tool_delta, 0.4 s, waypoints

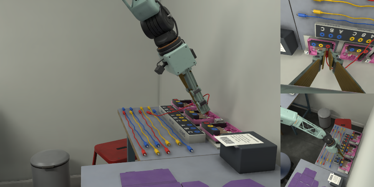R 223 272 1021, 49 87 9, -19 1 98, 10. Base. Camera 385, 0 21 98, 100 0 0

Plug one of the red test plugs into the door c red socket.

R511501519499500500490 B500500500
